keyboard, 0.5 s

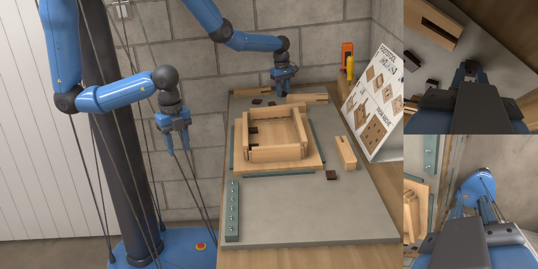R -149 586 1107, 0 100 0, -90 0 -44, 40. L 273 721 1771, 0 100 0, 95 0 32, 27. Base. Camera 753, -6 44 89, 99 13 0

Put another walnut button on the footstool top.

L> d1 r27 x27
